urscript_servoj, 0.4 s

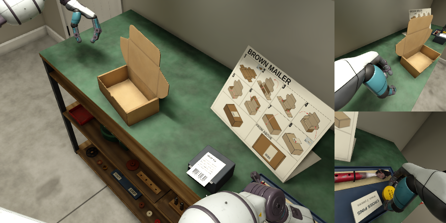R joints 91 63 -89 56 59 -45 55, 797 -780 868, 0 -2 -100, 71 -70 1, 49, tips 21 19 153, 30 88 155, 6 89 155. L joints 78 39 -38 62 86 -84 -8, 836 316 996, -38 -35 -85, -86 48 18, 37, tips 21 -29 153, 30 -87 154, 6 -87 154. Torso joints 501. Base. Camera 243 -848 1866, 46 50 -73, 73 -69 -1
servoj([1.5900, 1.0973, -1.5610, 0.9784, 1.0368, -0.7878, 0.9625]) # right
rq_move(149) # right
set_thumb([0.021, 0.019, 0.153]) # right
set_index([0.030, 0.088, 0.155]) # right
set_middle([0.006, 0.089, 0.155]) # right
servoj([1.3555, 0.6749, -0.6555, 1.0763, 1.5023, -1.4629, -0.1392]) # left
rq_move(175) # left
set_thumb([0.021, -0.029, 0.153]) # left
set_index([0.030, -0.087, 0.154]) # left
set_middle([0.006, -0.087, 0.154]) # left
set_torso([0.501])
set_base([0.000, 0.000, 0.0000])

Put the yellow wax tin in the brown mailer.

servoj([1.6437, 1.1906, -1.5158, 1.1841, 1.0599, -0.8388, 0.8273]) # right
rq_move(180) # right
set_thumb([0.022, 0.035, 0.151]) # right
set_index([0.030, 0.080, 0.153]) # right
set_middle([0.006, 0.084, 0.153]) # right
servoj([1.3558, 0.6742, -0.6560, 1.0751, 1.5019, -1.4631, -0.1398]) # left
set_thumb([0.021, -0.030, 0.153]) # left
set_base([0.000, 0.000, -0.0001])
